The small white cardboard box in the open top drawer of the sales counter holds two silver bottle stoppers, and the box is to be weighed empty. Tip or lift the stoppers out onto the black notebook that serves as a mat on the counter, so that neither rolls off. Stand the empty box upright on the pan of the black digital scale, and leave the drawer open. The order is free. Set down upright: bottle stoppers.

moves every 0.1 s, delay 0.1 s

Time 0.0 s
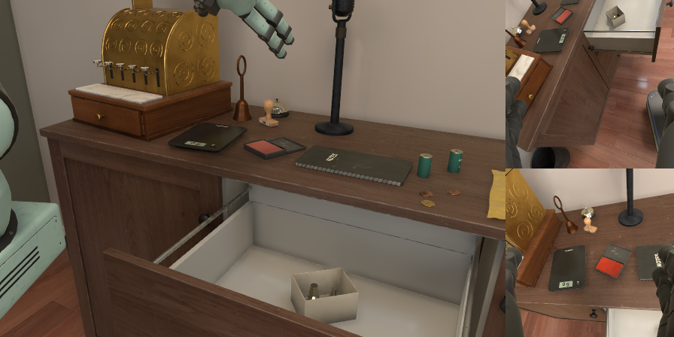C523 R498517472518554582586532460152t500408677i515590678m485590678e440432355 L355523467575565512490530405152t500592677i515409678m485409678e272435388

hold
R503501497t500504500i500497500m500497500
R507502493t500507500i500493500m500493500
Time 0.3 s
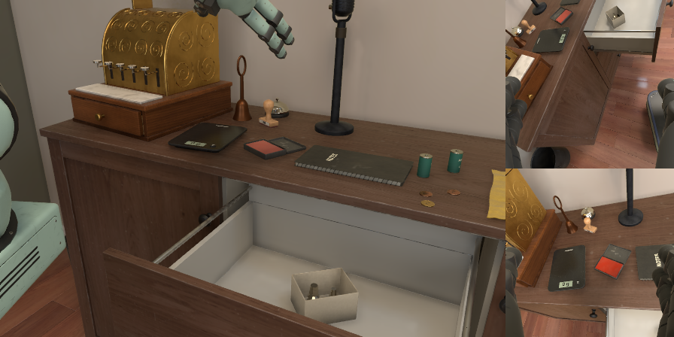C523 R498517472518554582586532460152t500408677i515590678m485590678e440432355 L355523467575565512490530405152t500592677i515409678m485409678e272435388

R513508485499499500500t500510500i500490500m500490500
R518516478498497500500t500504501i500499500m500499500
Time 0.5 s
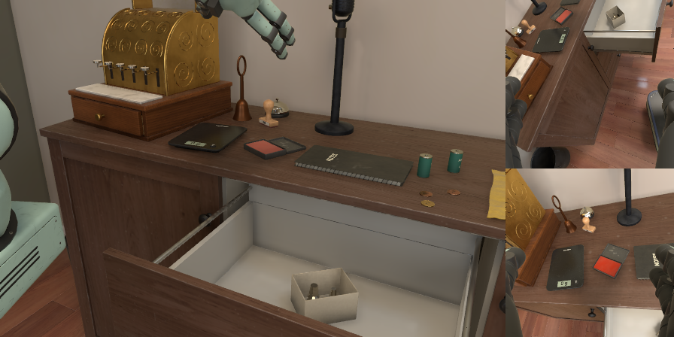C523 R499518470518554582586532460148t500414677i515585679m485585679e440432354 L355523467575565512490530405152t500592677i515409678m485409678e272435388

R522525473496494499500t500511503i500493502m500493502
R524533469494492498500t500499499i500499499m500499499
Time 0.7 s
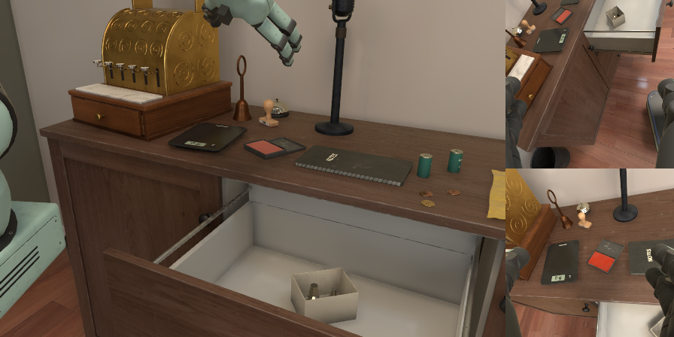C523 R505523463515556581588530463142t500418678i515583679m485583679e443432356 L355523467575565512490530405152t500592677i515409678m485409678e272435388

R523540468493490498500t500500498i500497499m500497499
R522543469493489498500t500499498i500499499m500499499
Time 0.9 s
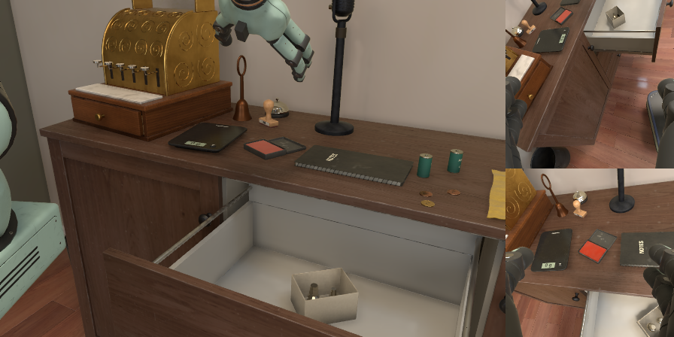C523 R509532456510560579591527468137t500419677i515579679m485579679e448433359 L355523467575565512490530405152t500592677i515409678m485409678e272435388

R521545471493489498500t500509502i500494502m500494502
R520546472493490497500t500501500i500499500m500499500
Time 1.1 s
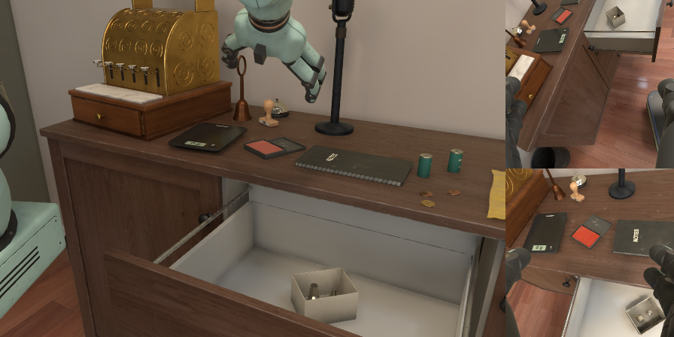C523 R514541450505564577594524474134t500421677i515578679m485578679e455435364 L355523467575565512490530405152t500592677i515409678m485409678e272435388

R519546473493490496500t500503500i500497500m500497500
R519547475493490496500t500507501i500494501m500494501
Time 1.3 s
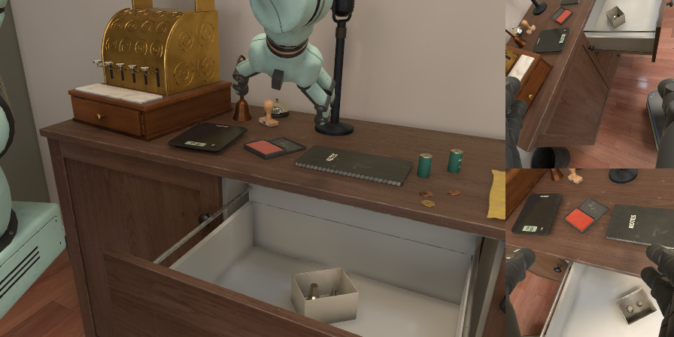C523 R517549445502566575595521479131t500423678i515576679m485576679e459437366 L355523467575565512490530405152t500592677i515409678m485409678e272435388

R518548476493490496500t500498499i500502499m500502499
R517549478493490496500
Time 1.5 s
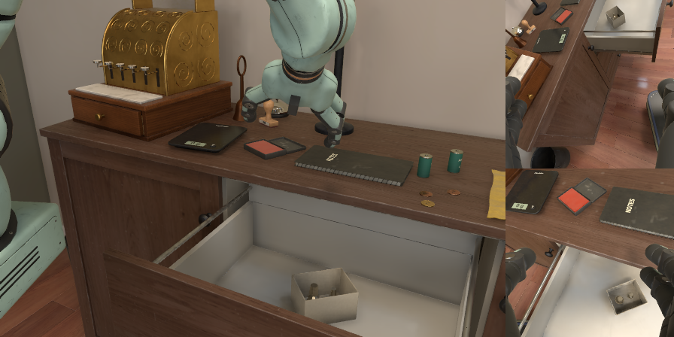C523 R521559440498570571597518485125t500426678i515574679m485574679e467440370 L355523467575565512490530405152t500592677i515409678m485409678e272435388

R517549479493490496500
R517550480494490496500
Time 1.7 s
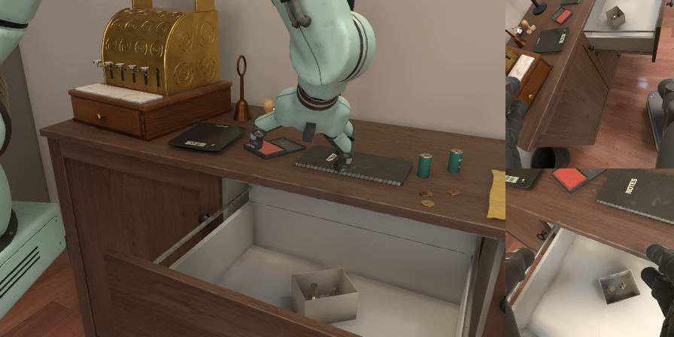C523 R525572434494574567599514494133t500422677i515577678m485577678e479448376 L355523467575565512490530405152t500592677i515409678m485409678e272435388

R517551482494490495500
R517552484494490494500t500499500e534533510
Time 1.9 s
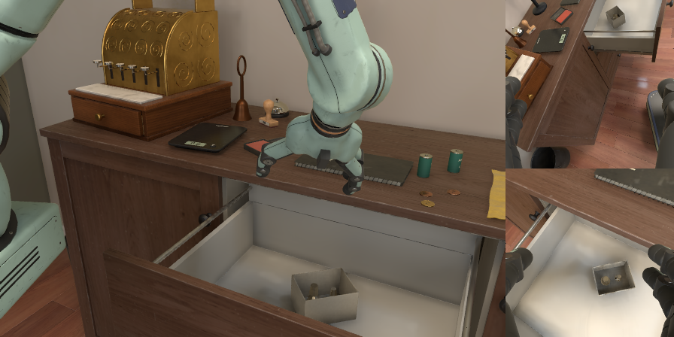C523 R528583430491577563599511501134t500421677i515578678m485578678e486455379 L355523467575565512490530405152t500592677i515409678m485409678e272435388

R516552488494489494500
R516552490494490494500
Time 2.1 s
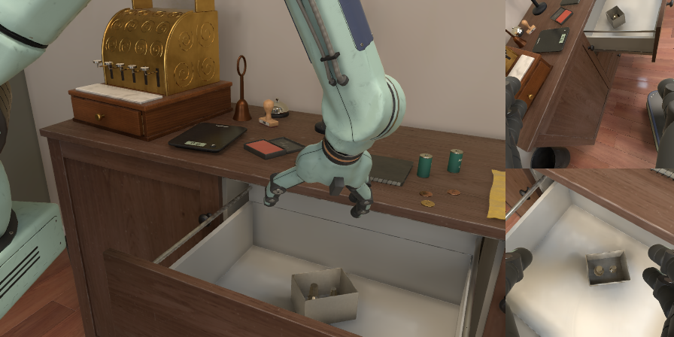C523 R531591428490579560599508507135t500420676i515578678m485578678e490458380 L355523467575565512490530405152t500592677i515409678m485409678e272435388

R516553495495491494500
R515554500496491495500
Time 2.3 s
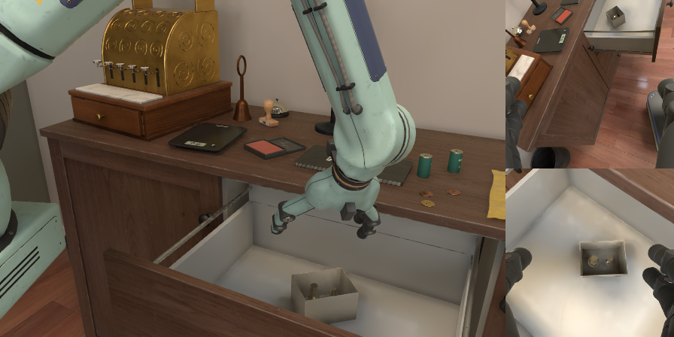C523 R535605426488582555599503516135t500420676i515578678m485578678e500471384 L355523467575565512490530405152t500592677i515409678m485409678e272435388

R513550505497494496500
R511543510498497497500
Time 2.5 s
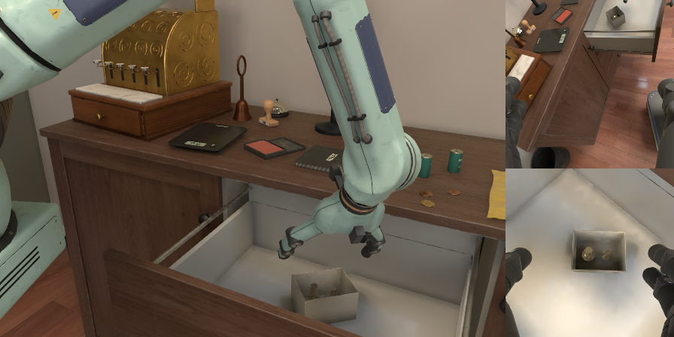C523 R537614426487584553598502521135t500420676i515578678m485578678e503475385 L355523467575565512490530405152t500592677i515409678m485409678e272435388

R508531512
R505520511
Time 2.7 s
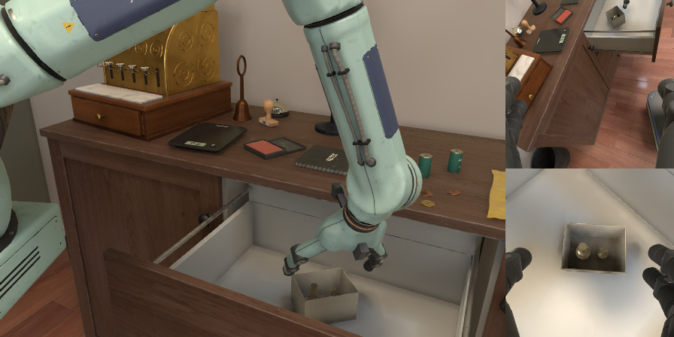C523 R540624429487584552597501523135t500420676i515578678m485578678e508486388 L355523467575565512490530405152t500592677i515409678m485409678e272435388

R503510507
hold
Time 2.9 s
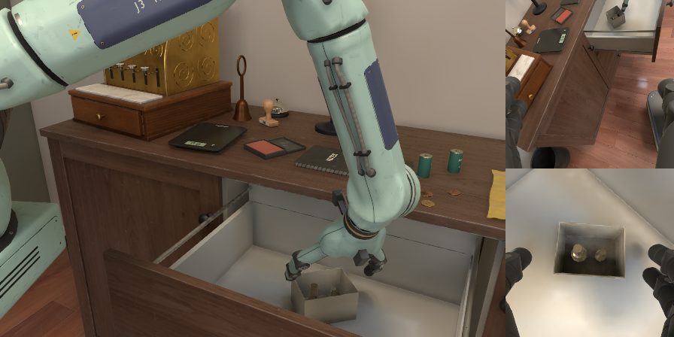C523 R541627430488585552597500523135t500420676i515578678m485578678e509489389 L355523467575565512490530405152t500592677i515409678m485409678e272435388

R500500501
hold
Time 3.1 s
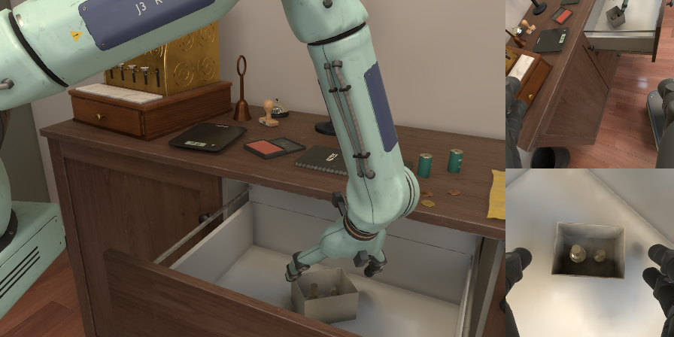C523 R541627431488585552597500522135t500420676i515578678m485578678e509489389 L355523467575565512490530405152t500592677i515409678m485409678e272435388

hold
R499505502t500503500i500498500m500498500
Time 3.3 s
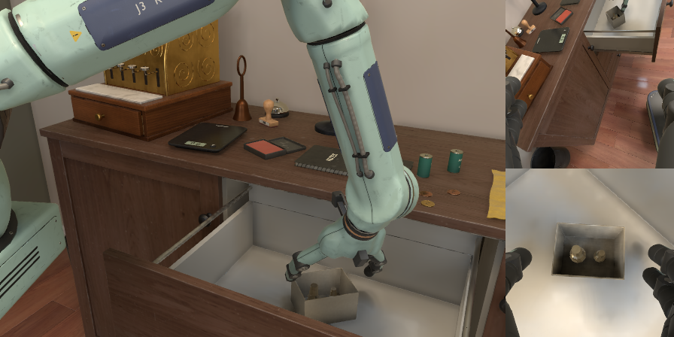C523 R541627431488585552597500522135t500420676i515578678m485578678e509489389 L355523467575565512490530405152t500592677i515409678m485409678e272435388

R499511504t500504501
R498520507t500508501i500494501m500494501
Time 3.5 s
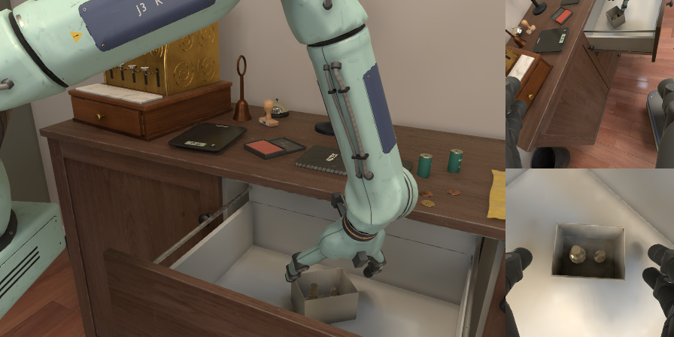C523 R540628431488585552597500522133t500421677i515577678m485577678e509489390 L355523467575565512490530405152t500592677i515409678m485409678e272435388

R498525510t500499500i500499500m500499500
R497526510t500503501i500496501m500496501
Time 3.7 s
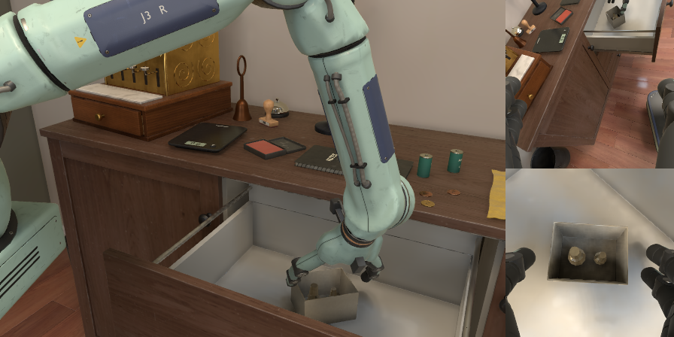C523 R540633433488585552597500522127t500425677i515575678m485575678e510492390 L355523467575565512490530405152t500592677i515409678m485409678e272435388

R498522508t500498500i500501500m500501500
R499518505
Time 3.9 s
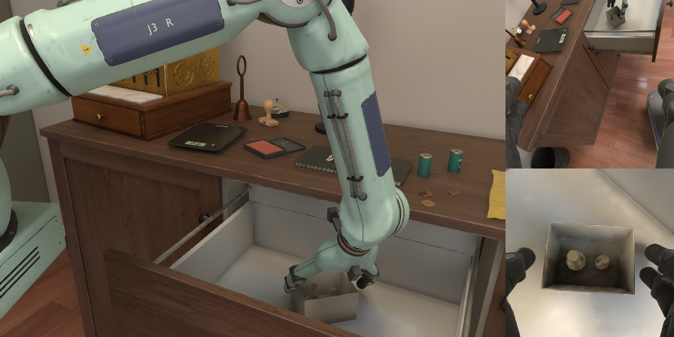C523 R540638435488585552597500522127t500425677i515574679m485574679e512497392 L355523467575565512490530405152t500592677i515409678m485409678e272435388

R499513504t500498499
R499511503t500499499
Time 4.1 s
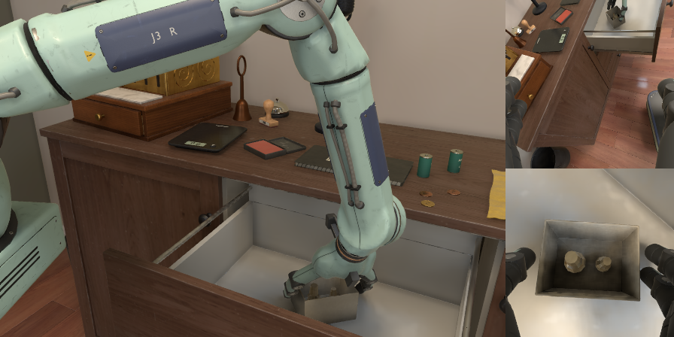C523 R539642436488585552597500522128t500424677i515575679m485575679e513502393 L355523467575565512490530405152t500592677i515409678m485409678e272435388

R499509503
hold
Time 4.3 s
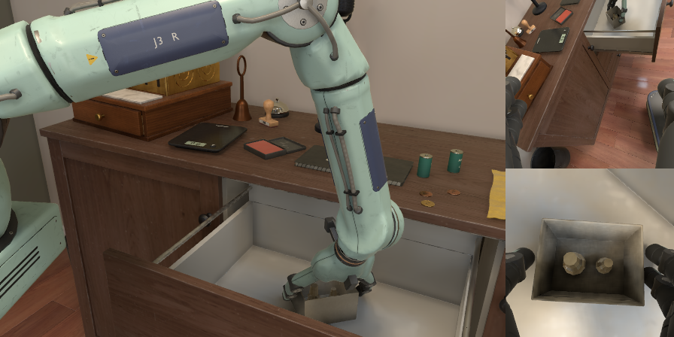C523 R539644437488585552597500522129t500423677i515575679m485575679e513503393 L355523467575565512490530405152t500592677i515409678m485409678e272435388

R500502500
hold
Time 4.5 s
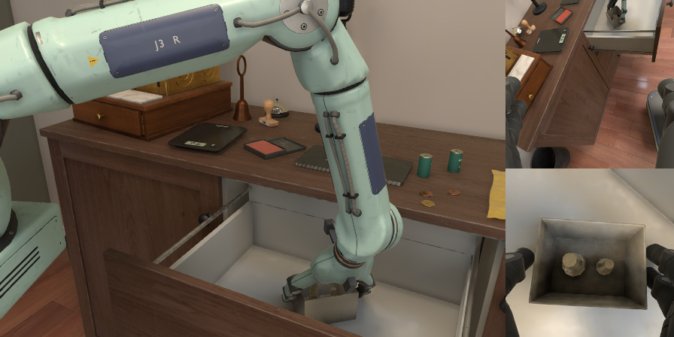C523 R539645437488585552597500522129t500423677i515575679m485575679e513504393 L355523467575565512490530405152t500592677i515409678m485409678e272435388

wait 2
Rt500504500i500498499m500498499
Rt500506500i500496499m500496499
Ri500496500m500496500
Ri500495500m500495500
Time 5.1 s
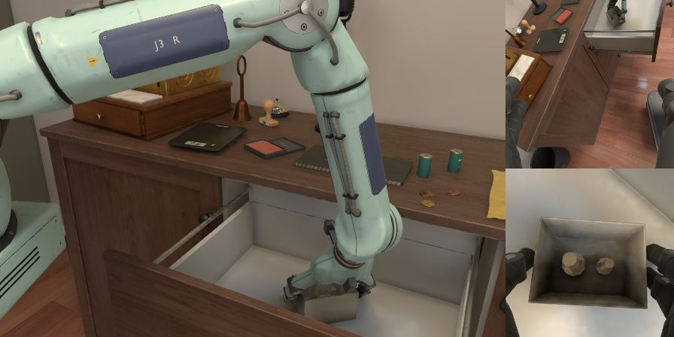C523 R539645437488585552597500522120t500428677i515571678m485571678e514504393 L355523467575565512490530405152t500592677i515409678m485409678e272435388

Rt500502500i500494500m500494500
hold
Rt500503500i500495500m500495500
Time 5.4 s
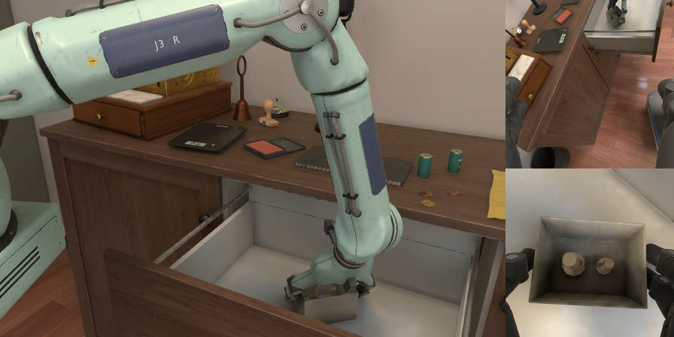C523 R539645437488585552597500522115t500429677i515567678m485567678e514504393 L355523467575565512490530405152t500592677i515409678m485409678e272435388

Rt500503500i500494500m500494500
Rt500501500i500494500m500494500
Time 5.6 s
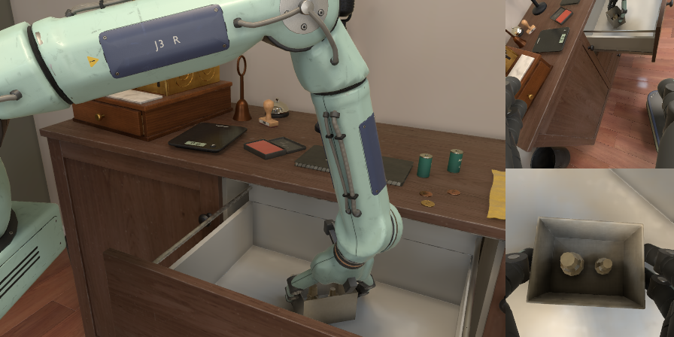C523 R539645437488585552597500522112t500430677i515565678m485565678e514504393 L355523467575565512490530405152t500592677i515409678m485409678e272435388

Ri500498500m500498500
Rt500506501i500497501m500497501
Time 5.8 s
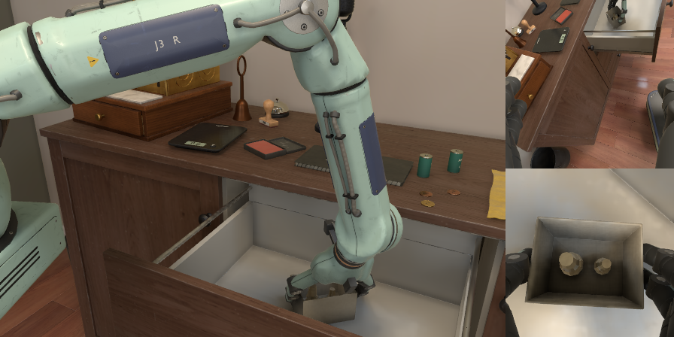C523 R539645437488585552597500522111t500429676i515564678m485563678e514504393 L355523467575565512490530405152t500592677i515409678m485409678e272435388

Rt500509501i500496501m500496501
Rt500508501
Rt500509500i500492500m500492500
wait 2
Rt500508501
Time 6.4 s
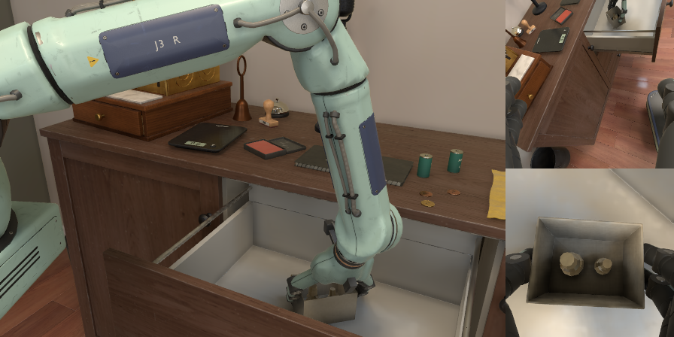C523 R539645437488585552597500522109t500431676i515563678m485563678e514504393 L355523467575565512490530405152t500592677i515409678m485409678e272435388

R500498500
R500493500
R499486498
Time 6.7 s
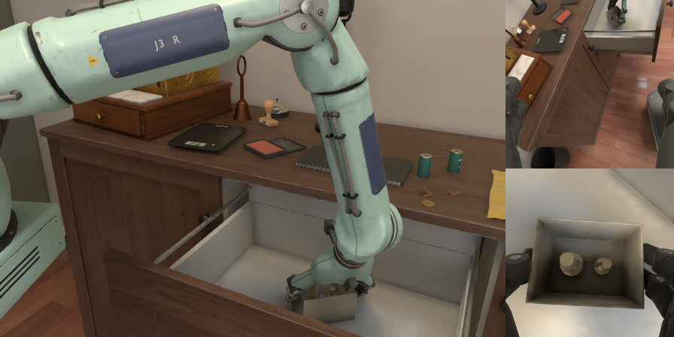C523 R539644437488585552597500522109t500431676i515563678m485563678e513503393 L355523467575565512490530405152t500592677i515409678m485409678e272435388

R495476492
R491467486
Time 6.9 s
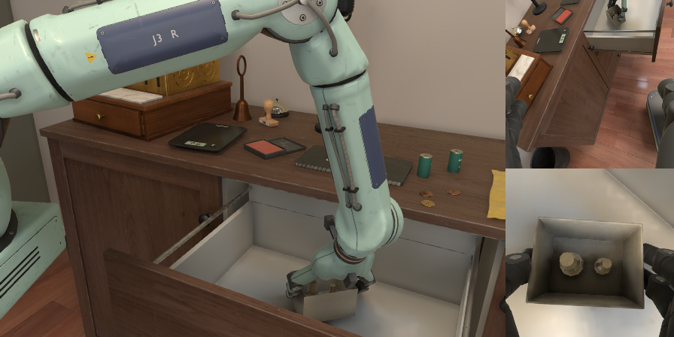C523 R539641436488585552597500522109t500431676i515563678m485563678e513502392 L355523467575565512490530405152t500592677i515409678m485409678e272435388

R487458482
R485452482500499500500
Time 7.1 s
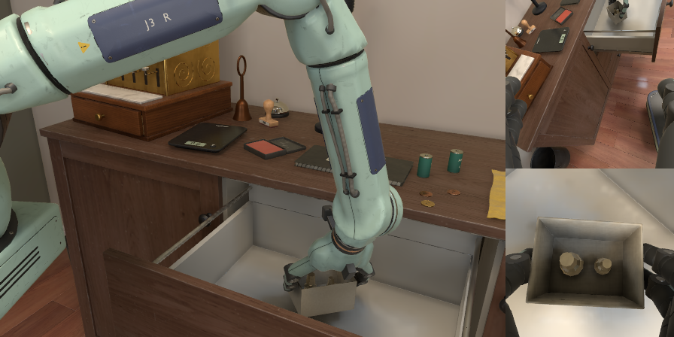C523 R537633433489585552598500522109t500431676i515563678m485563678e511495390 L355523467575565512490530405152t500592677i515409678m485409678e272435388

R483449484500498501500
R481448487500497501500
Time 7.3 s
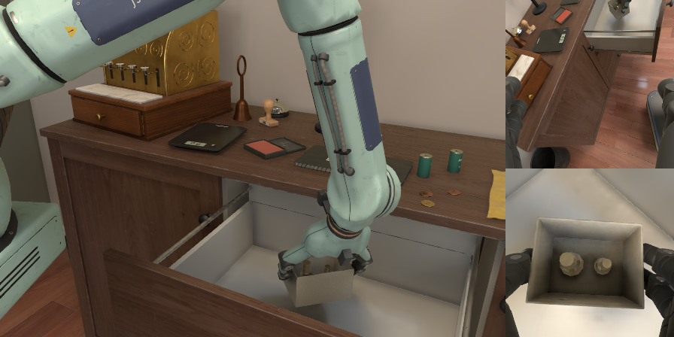C523 R533623429489585552597499523109t500431676i515563678m485563678e508485387 L355523467575565512490530405152t500592677i515409678m485409678e272435388

R479447492500496501500
R478447497500496501500
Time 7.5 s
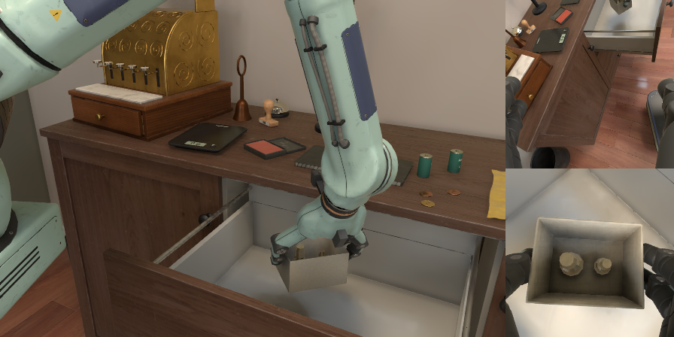C523 R528609426487585552597499525109t500431676i515563678m485563678e499470384 L355523467575565512490530405152t500592677i515409678m485409678e272435388

R476448504500497501500
R475450509499498501500
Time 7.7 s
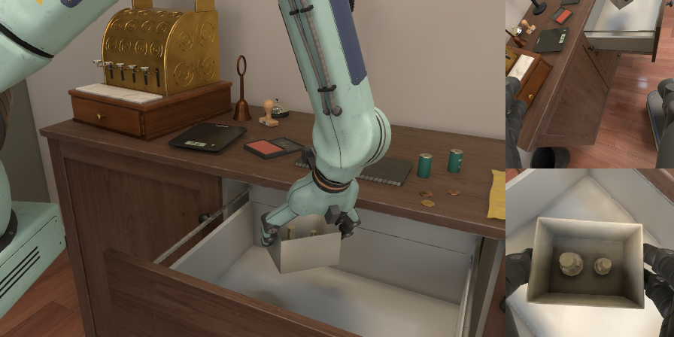C523 R525601426487585551596499526109t500431676i515563678m485563678e496465383 L355523467575565512490530405152t500592677i515409678m485409678e272435388

R474452517
R474455523
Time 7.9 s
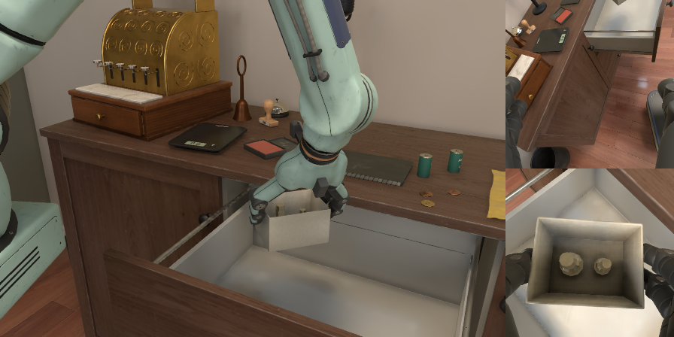C523 R519591429486585551596499527109t500431676i515563678m485563678e488457381 L355523467575565512490530405152t500592677i515409678m485409678e272435388

R474460530500500501500
R474464535500502501500
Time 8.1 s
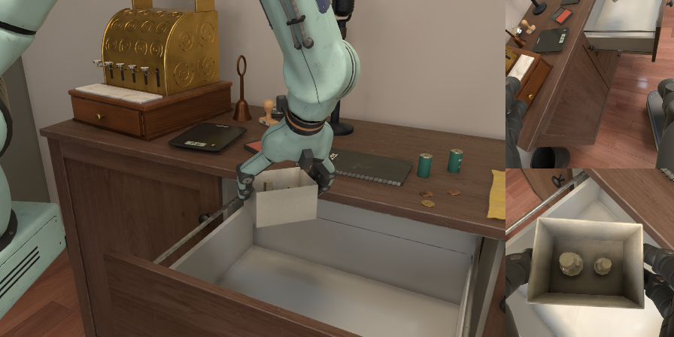C523 R513580436486585551596500527109t500431676i515563678m485563678e477447379 L355523467575565512490530405152t500592677i515409678m485409678e272435388

R474468540501503500500
R474472543501504500500
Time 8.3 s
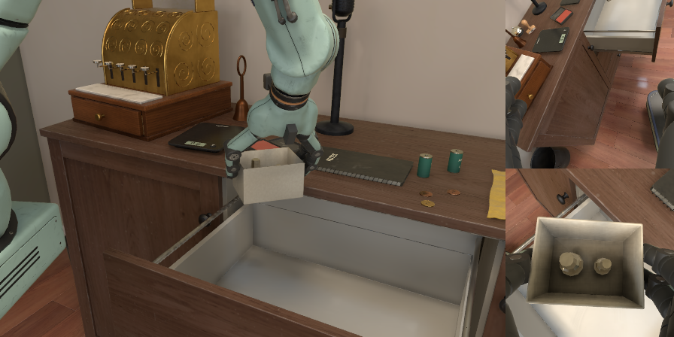C523 R507573444487585551597500525109t500431676i515563678m485563678e471443377 L355523467575565512490530405152t500592677i515409678m485409678e272435388

R475476545500506501500
R476480548500507501500
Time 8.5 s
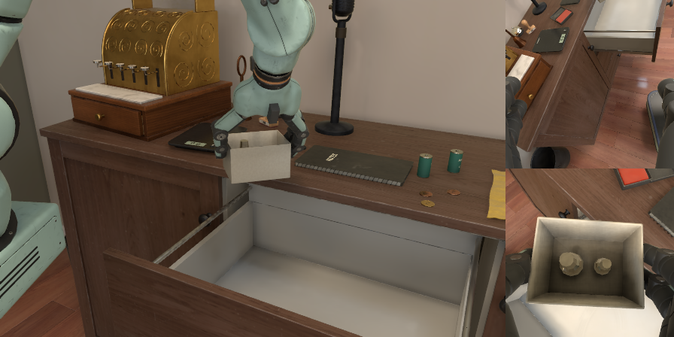C523 R503569451488585552597500522109t500431676i515563678m485563678e469442377 L355523467575565512490530405152t500592677i515409678m485409678e272435388

R478484549501508500500
R479487548501509500500
